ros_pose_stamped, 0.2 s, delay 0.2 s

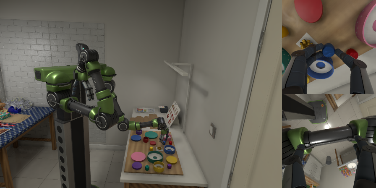R 271 -205 1460, 0 0 -100, 100 0 0, 126, tips 0 -75 146, 12 74 147, -12 74 147. L 501 555 864, 1 -1 -100, 26 97 -1, 28, tips 0 23 145, 12 -22 146, -12 -22 146. Base. Camera 1042 -834 1742, -49 83 -27, 85 52 4
right_pose: {position: {x: 0.2712, y: -0.2047, z: 1.4596}, orientation: {x: -0.707, y: -0.707, z: 0.001, w: 0.000}}
right_gripper: {position: 0.1261}
right_thumb: {thumb_x: 0.0000, thumb_y: -0.0748, thumb_z: 0.1456}
right_index: {index_x: 0.0115, index_y: 0.0736, index_z: 0.1467}
right_middle: {middle_x: -0.0115, middle_y: 0.0736, middle_z: 0.1467}
left_pose: {position: {x: 0.5015, y: 0.5553, z: 0.8635}, orientation: {x: 0.129, y: 0.992, z: -0.003, w: 0.004}}
left_gripper: {position: 0.0285}
left_thumb: {thumb_x: 0.0000, thumb_y: 0.0234, thumb_z: 0.1454}
left_index: {index_x: 0.0115, index_y: -0.0219, index_z: 0.1465}
left_middle: {middle_x: -0.0115, middle_y: -0.0223, middle_z: 0.1464}
base: {forward: 0.0000, left: 0.0000, turn_left: 0.000}

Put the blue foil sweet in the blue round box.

right_pose: {position: {x: 0.2713, y: -0.2050, z: 1.4595}, orientation: {x: -0.707, y: -0.707, z: 0.001, w: 0.001}}
left_pose: {position: {x: 0.5595, y: 0.5208, z: 0.9167}, orientation: {x: 0.129, y: 0.992, z: -0.003, w: 0.007}}
left_gripper: {position: 0.0132}
left_thumb: {thumb_x: 0.0000, thumb_y: 0.0190, thumb_z: 0.1440}
left_index: {index_x: 0.0115, index_y: -0.0187, index_z: 0.1454}
left_middle: {middle_x: -0.0115, middle_y: -0.0184, middle_z: 0.1453}
base: {forward: 0.0000, left: 0.0001, turn_left: 0.000}
